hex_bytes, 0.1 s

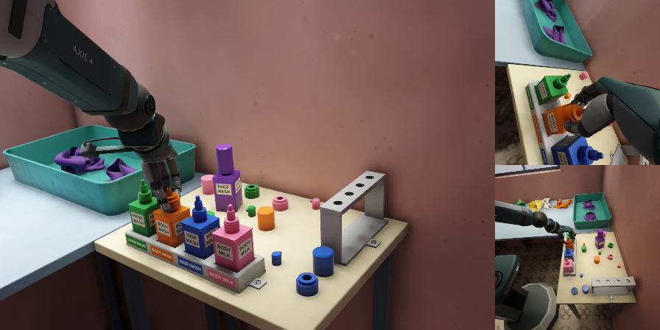R -174 355 783, 10 100 -1, 9 0 100, 31, tips 15 23 124, 24 69 126, 7 70 125. Base. Camera 1269, -3 35 93, 100 7 0

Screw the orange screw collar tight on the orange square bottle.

800800800800800800D9B8128BD7BC7EF7997E37F57957E5800800800
